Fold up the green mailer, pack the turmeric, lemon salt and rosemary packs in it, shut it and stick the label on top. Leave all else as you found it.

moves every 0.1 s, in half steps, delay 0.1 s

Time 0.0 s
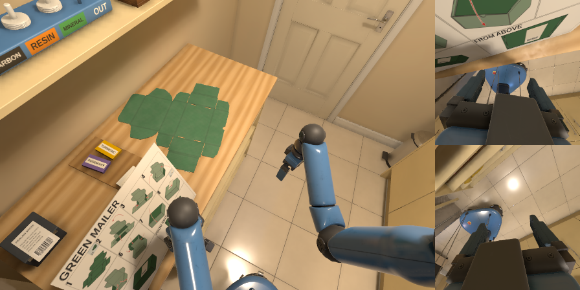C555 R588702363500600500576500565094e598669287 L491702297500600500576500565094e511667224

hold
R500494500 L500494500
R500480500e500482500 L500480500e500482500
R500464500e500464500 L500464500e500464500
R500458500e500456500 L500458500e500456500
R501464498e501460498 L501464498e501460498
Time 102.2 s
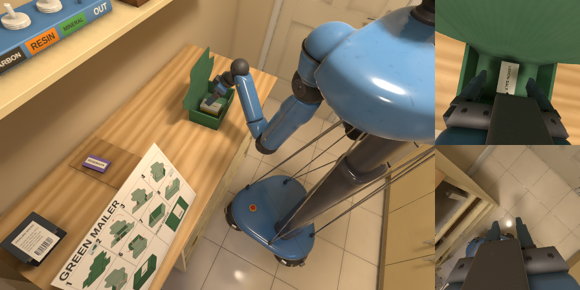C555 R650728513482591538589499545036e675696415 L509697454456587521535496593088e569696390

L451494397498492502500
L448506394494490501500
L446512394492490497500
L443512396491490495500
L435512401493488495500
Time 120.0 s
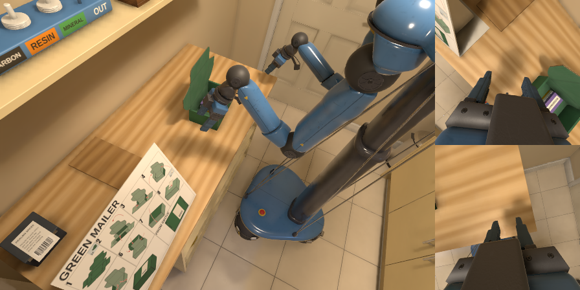C555 R587703518464591522550499586036e661671449 L500674395454589493481498598068e584670371

hold
R485494498499492503540 L493498509501516502526
R469488495499480503540 L484498516503536505500
R449480493499468505540 L477498523506548506500
R431474490498458508540 L474498527506556506500
R421470489499452510540 L474498530504560507500
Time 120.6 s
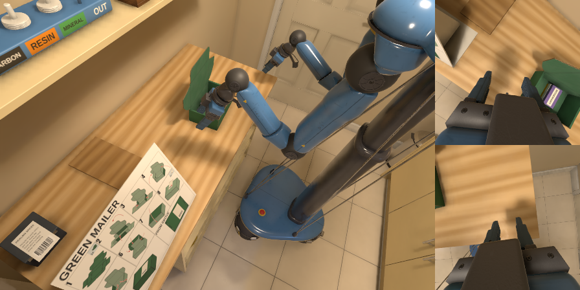C555 R580700517459590516537501593036e657672453 L497674399452587506504495600068e584671370

R420468487497450511540 L475498529505558509500
R420466487496450509532 L477496528507558508500
R420466487497448511500 L478496530506560506500
R420466487497448511500 L480496528504560507500
R423468488499450510500 L479496527505560509500
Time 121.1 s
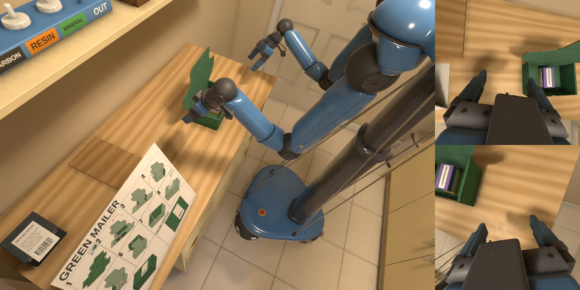C555 R558691514449585491490504599094e642670468 L490673407459583537558493581094e578670369

R423466488499450510500 L480498526507560508500
R423466488497448511500 L480498526506558506500
R425466487497448511500 L482496525504558507500
R425468487496450509500 L482496525505560509500
R426468489497450511500 L483496522507560508500
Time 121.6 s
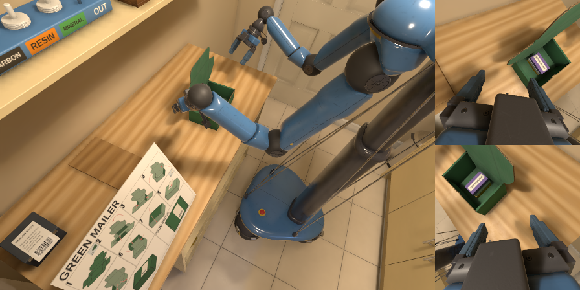C555 R537682510452580464443503582094e623662483 L484673414481579559593495537094e565666370

R428466489499450510500 L483496522505558509500
R431468490499452510500 L483496522505558516500
R436472490498456508500 L484498519505558525500
R451478492500466507500 L489498516503552528500
R469482495499478505500 L491498512502540527500
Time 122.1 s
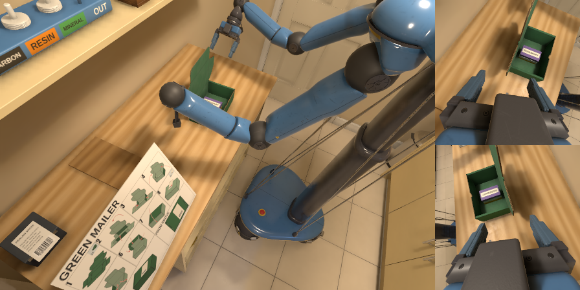C555 R517674507467575443412498547094e600644495 L479672420507575566598508481094e549658371

R487492498499488503500 L495498508501522518500
hold
L502498499
R502498499
R499502498500502500460 L500502500499500498460
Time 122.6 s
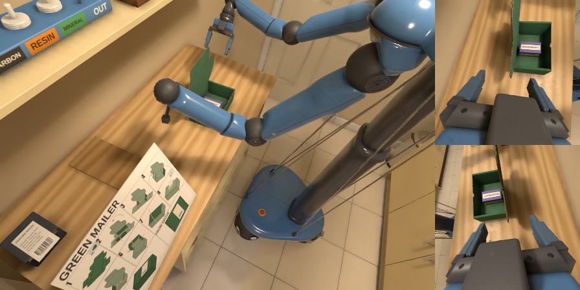C555 R512672506472574439407496537094e594636497 L478672422510575565590521462094e546656373

R495512491499500498460 L505512509499500491460
R491524482498500497460 L509522518498498485460
R490530476500500496460 L512530523496498481500
R490532471500500496460 L514532527495498480460
R489530474498500497460 L513528525495498480460
